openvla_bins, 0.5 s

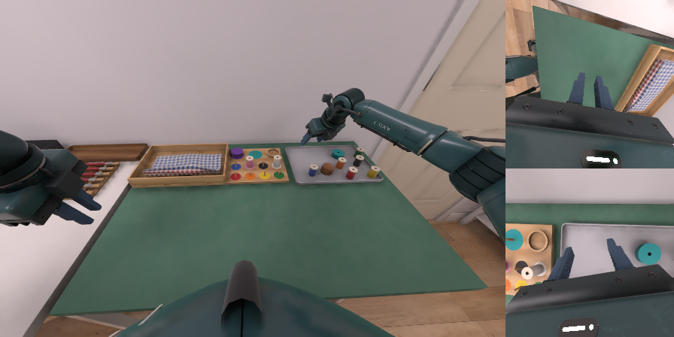R 228 -110 651, -14 33 93, 95 -21 22, 60. L -324 87 331, -1 64 77, -4 -77 64, 18. Base. Camera 437, 0 -75 -66

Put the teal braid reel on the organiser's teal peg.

196 132 134 128 153 152 140 128 128 128 128 128 128 42 128 128 128
